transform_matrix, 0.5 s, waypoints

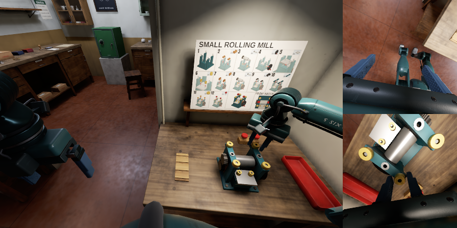R 397 -382 151, 0 0 -100, 75 67 0, 32. L 290 221 270, -1 0 -100, 0 -100 0, 110. Base. Camera 115 -10 559, 78 -9 -61, -12 -99 0
right matrix: -0.666 0.746 0.001 0.397 0.746 0.666 0.000 -0.382 -0.001 0.001 -1.000 0.151; gripper: 0.032
left matrix: 1.000 0.000 -0.005 0.290 0.000 -1.000 -0.004 0.221 -0.005 0.004 -1.000 0.270; gripper: 0.110
base: 0.000 0.000 0.000

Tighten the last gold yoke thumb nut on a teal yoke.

right matrix: -0.999 -0.036 0.001 0.397 -0.036 0.999 0.002 -0.382 -0.001 0.002 -1.000 0.151; gripper: 0.001
left matrix: 1.000 0.000 -0.006 0.290 0.000 -1.000 -0.004 0.221 -0.006 0.004 -1.000 0.270
